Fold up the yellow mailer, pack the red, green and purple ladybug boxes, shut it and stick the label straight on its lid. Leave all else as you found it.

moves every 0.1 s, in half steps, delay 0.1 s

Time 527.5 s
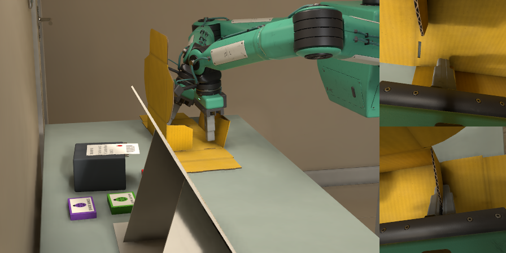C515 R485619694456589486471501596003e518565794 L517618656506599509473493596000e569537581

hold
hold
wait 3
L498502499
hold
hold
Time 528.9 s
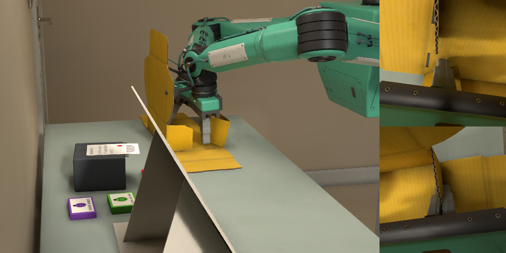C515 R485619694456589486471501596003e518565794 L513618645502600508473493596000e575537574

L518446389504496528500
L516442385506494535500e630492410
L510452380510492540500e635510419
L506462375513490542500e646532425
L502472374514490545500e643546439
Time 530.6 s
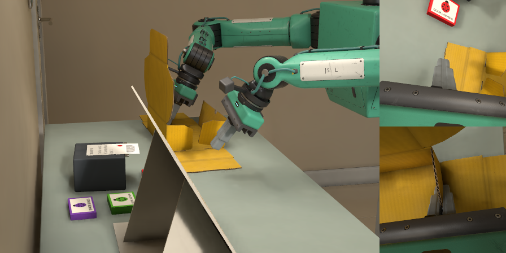C515 R485619694456589486471501596003e518565794 L515603593445581519475462589000e630547544

hold
R500514500492500491500 L497500500
R499504502484500485500 L494506501499502502500
R499502502482498484500 L492534511
R499502502484500491500 L492564524500502500500
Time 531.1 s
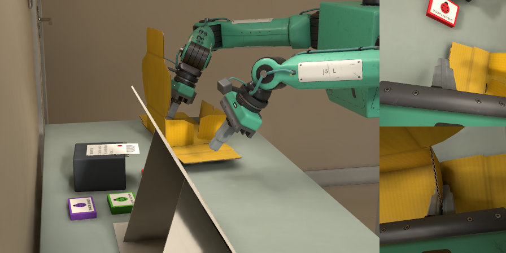C515 R485619694461590478471511595003e519566798 L514606593444581519476463589000e628548545

R500504500491500496500 L493570532
L493558532e462508507
L496532525
L500508513
L499492514
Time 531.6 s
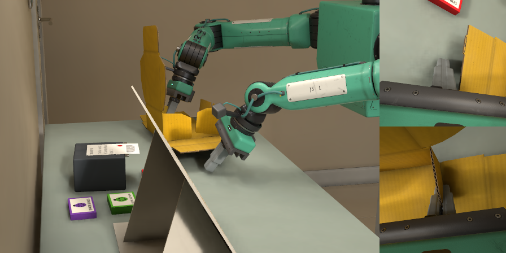C515 R484619694463590476471514595003e520567800 L513618600445581519476462589000e622550546

L494482521
R502506501503500500500 L492476527
R502506501506500502500 L493474530502500501500
R502506497507500500500 L490474540508500503500
R502506497508498499500 L488476543512500504500
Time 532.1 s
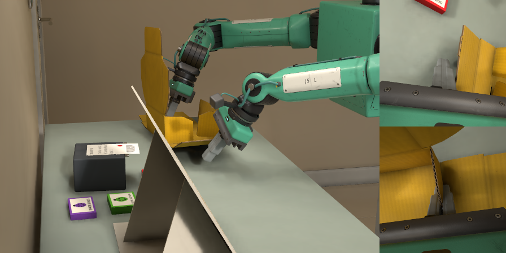C515 R484619694461590481472508596003e519566798 L510612608444580522476459588000e618548547

R503506500510498500500 L489472544
R503506500508498499500 L489464544504500501500e472478511
R503506500506500499500 L488454549500500500500
R503506500506500499500 L487450550496500499500
L486452555
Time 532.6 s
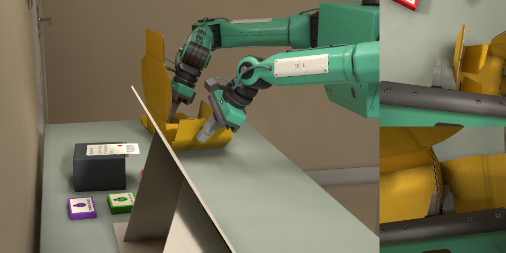C515 R484619694459590486472502596003e518565794 L507603619443579524477457587000e611543550

L486458555
L485468556
L486476559e450480527
L487486558e452482527
L488494553e455488526
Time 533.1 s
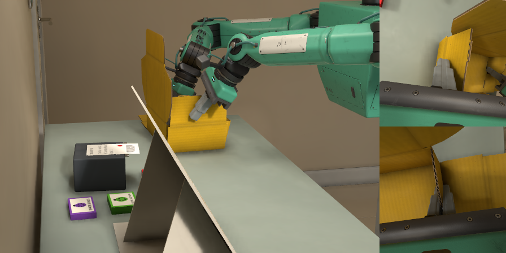C515 R484619694459590487472501596003e517565794 L503595634444579523476458588000e599537556

L489500544
L491500536
L496500522
R502506501501498498500 L499500512
hold
